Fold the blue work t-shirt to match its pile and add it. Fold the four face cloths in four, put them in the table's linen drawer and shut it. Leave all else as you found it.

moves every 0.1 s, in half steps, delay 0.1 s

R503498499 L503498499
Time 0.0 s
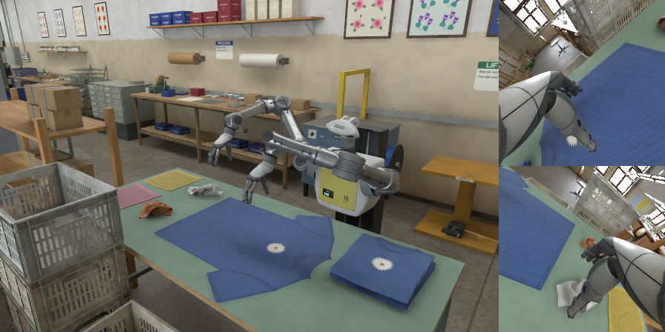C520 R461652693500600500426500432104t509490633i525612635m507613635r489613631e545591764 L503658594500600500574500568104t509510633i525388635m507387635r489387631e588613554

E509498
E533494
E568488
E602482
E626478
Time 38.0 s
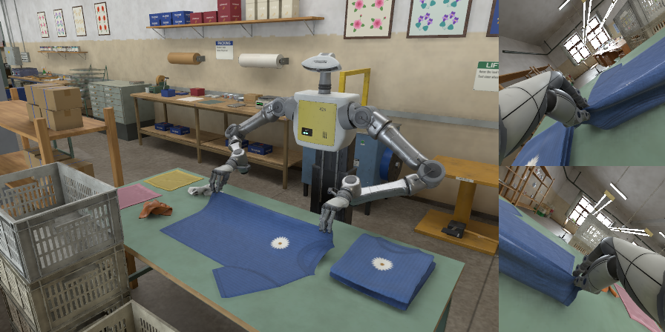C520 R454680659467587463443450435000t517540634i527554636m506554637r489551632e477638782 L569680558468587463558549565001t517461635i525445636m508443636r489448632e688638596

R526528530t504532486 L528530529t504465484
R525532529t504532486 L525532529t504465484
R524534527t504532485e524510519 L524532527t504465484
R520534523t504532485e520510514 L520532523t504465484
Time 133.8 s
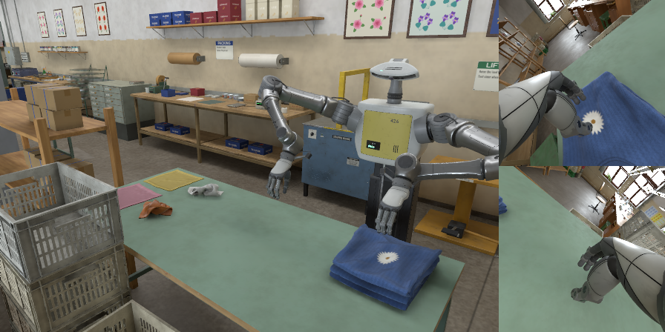C520 R527660604500600501434500425050t513518634i525584635m506584635r489584631e521557689 L614660529500600500566500575050t513482634i525416635m506416635r489416631e714596517

B500427500
B501425500
B500424500
B501423500
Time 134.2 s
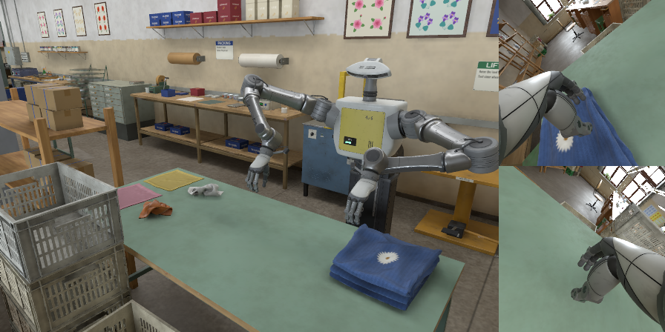C520 R505660623500600501434500425050t513518634i525584635m506584635r489584631e498557709 L591660548500600500566500575050t513482634i525416635m506416635r489416631e692596537

B500421500
B501420500
B500420500
B501420500
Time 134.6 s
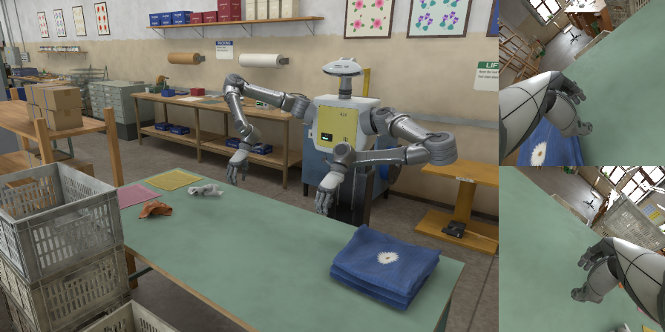C520 R480660644500600501434500425050t513518634i525584635m506584635r489584631e474557729 L567660569500600500566500575050t513482634i525416635m506416635r489416631e667596558

B500420500
B501421500
B500422500
B501423501
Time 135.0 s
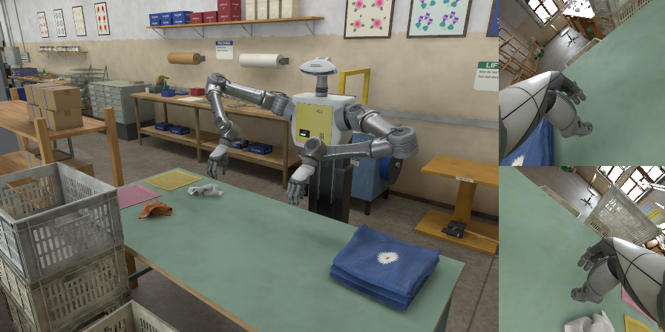C520 R458660663500600501434500425050t513518634i525584635m506584635r489584631e449557751 L545660588500600500566500575050t513482634i525416635m506416635r489416631e643596579

B501425500
B501427500
B500429500
B500431500
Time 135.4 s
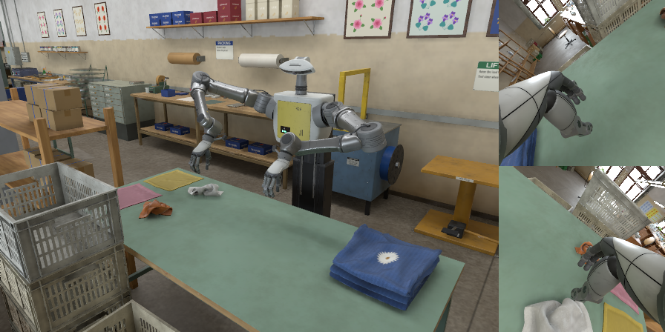C520 R431660685500600500434500425050t513518634i525584635m506584635r489584631e425557771 L518660610500600500566500575050t513482634i525416635m506416635r489416631e619596599

B500434500
B501437500
B501441500
B500444500
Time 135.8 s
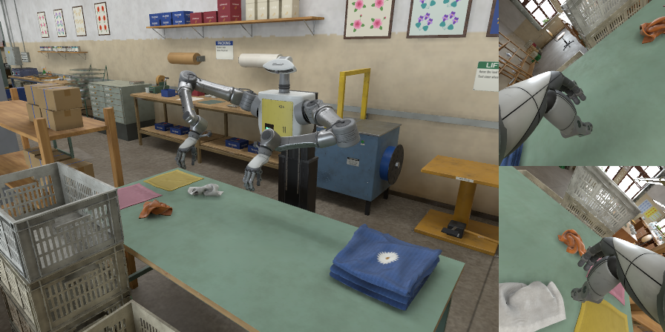C520 R411660703500600500434500425050t513518634i525584635m506584635r489584631e404557788 L498660628500600500566500575050t513482634i525416635m506416635r489416631e598596617

B500448500
B500452500
B501456500
B500460500
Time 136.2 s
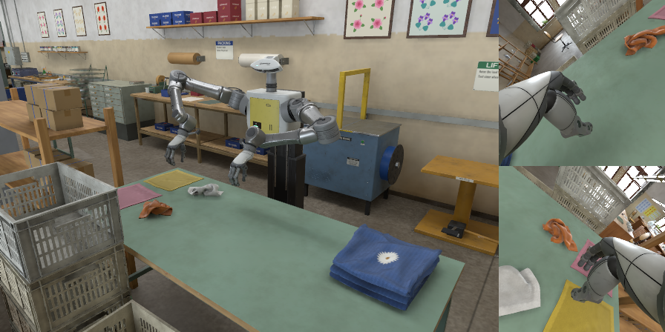C520 R394660717500600500434500425050t513518634i525584635m506584635r489584631e388557802 L481660642500600500566500575050t513482634i525416635m506416635r489416631e582596631

B500465500
B500470500
B501474500
B500479500
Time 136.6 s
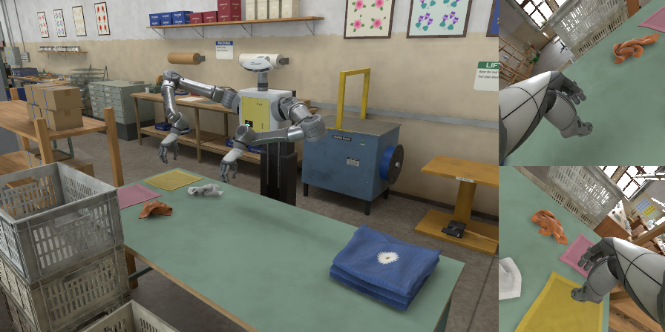C520 R383660727500600500434500425050t513518634i525584635m506584635r489584631e377557812 L470660652500600500566500575050t513482634i525416635m506416635r489416631e570596640

B500484500
B500490501
B500495500
hold
